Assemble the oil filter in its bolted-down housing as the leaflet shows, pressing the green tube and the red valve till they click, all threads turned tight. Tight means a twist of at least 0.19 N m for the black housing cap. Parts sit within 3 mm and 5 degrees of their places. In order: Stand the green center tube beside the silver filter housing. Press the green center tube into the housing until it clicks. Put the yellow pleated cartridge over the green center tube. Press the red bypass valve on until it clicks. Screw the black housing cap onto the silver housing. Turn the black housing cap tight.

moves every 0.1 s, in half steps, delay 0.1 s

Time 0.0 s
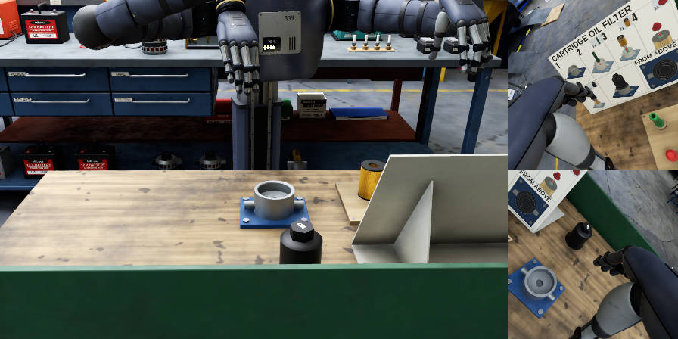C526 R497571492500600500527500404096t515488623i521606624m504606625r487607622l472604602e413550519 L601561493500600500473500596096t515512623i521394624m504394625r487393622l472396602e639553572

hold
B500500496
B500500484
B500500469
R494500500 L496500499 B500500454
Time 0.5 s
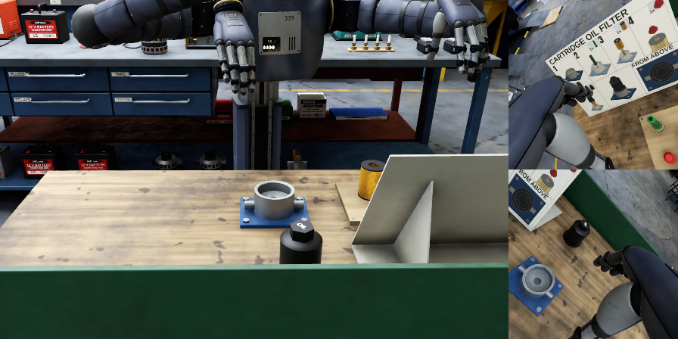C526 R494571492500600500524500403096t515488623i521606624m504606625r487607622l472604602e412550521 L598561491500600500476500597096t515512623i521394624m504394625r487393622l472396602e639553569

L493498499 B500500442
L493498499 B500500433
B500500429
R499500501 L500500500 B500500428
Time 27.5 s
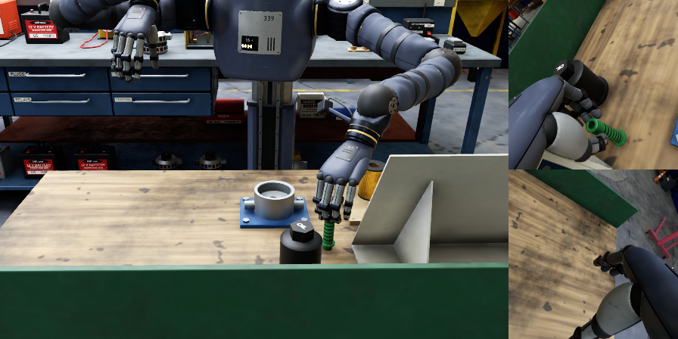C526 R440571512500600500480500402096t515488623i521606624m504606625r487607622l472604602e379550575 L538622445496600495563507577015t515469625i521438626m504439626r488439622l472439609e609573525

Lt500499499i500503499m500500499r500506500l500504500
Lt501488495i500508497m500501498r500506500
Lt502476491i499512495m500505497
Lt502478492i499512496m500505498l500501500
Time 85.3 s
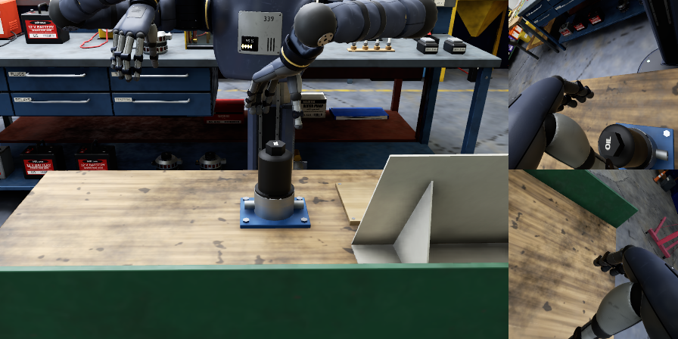C526 R440571512500600500480500402096t515488623i521606624m504606625r487607622l472604602e379549575 L516584485499600499559500419096t516512623i521396625m505394626r487394622l472397603e588540512

L512476540r500499500
L509488526e519486509
Lt499500500e512494505
L500500503
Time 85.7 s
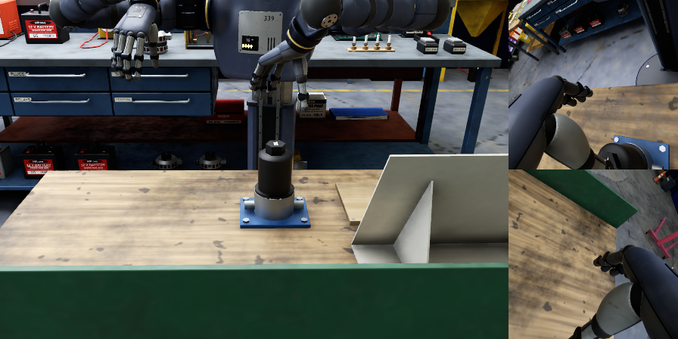C526 R441571512500600500480500402096t515488623i521606624m504606625r487607622l472604602e379549575 L518581491499600499559500419096t516513623i521394624m505394625r487393622l472396602e593538514

hold
hold
hold
hold
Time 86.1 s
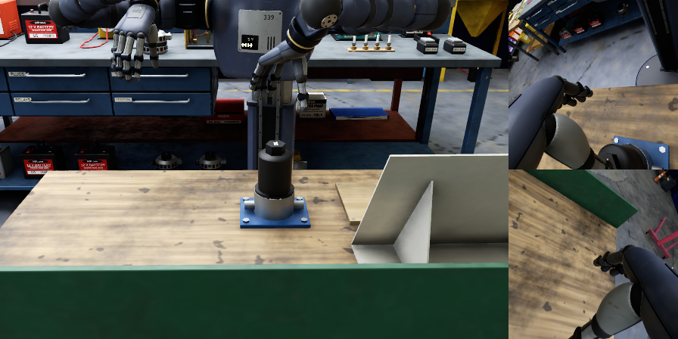C526 R441571512500600500480500402096t515488623i521606624m504606625r487607622l472604602e379549575 L518581491499600500559500419096t515513623i521394624m505394625r487393622l472396602e593538514

hold
hold
hold
hold
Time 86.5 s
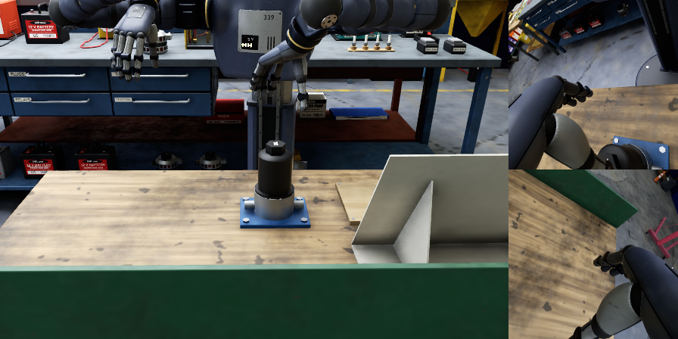C526 R440571512500600500480500402096t515488623i521606624m504606625r487607622l472604602e379549575 L518581491499600500559500419096t515513623i521394624m505394625r487393622l472396602e593538514

done
